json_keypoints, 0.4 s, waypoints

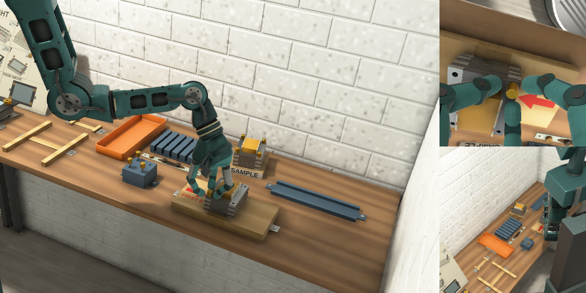R 410 -224 84, 4 3 -100, -25 97 2, 25, tips 0 -22 152, 17 10 153, -18 10 153. Base. Camera -199 -975 794, 55 66 -52, 80 -59 9
{"arm": {"points": [405.1, -228.3, 204.1, 416.1, -246.3, 83.8, 404.9, -202.5, 84.7], "thumb": [0.0, -22.2, 152.0], "index": [17.4, 10.1, 152.8], "middle": [-17.6, 10.1, 153.1]}, "base": [0.0, 0.0, 0.000]}

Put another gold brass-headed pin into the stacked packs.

{"arm": {"points": [404.4, -226.7, 209.1, 415.1, -243.7, 88.9, 404.4, -201.8, 89.8], "thumb": [0.0, -20.7, 152.3], "index": [17.6, 10.0, 152.9], "middle": [-16.6, 10.2, 153.1]}, "base": [-0.1, 0.0, 0.000]}
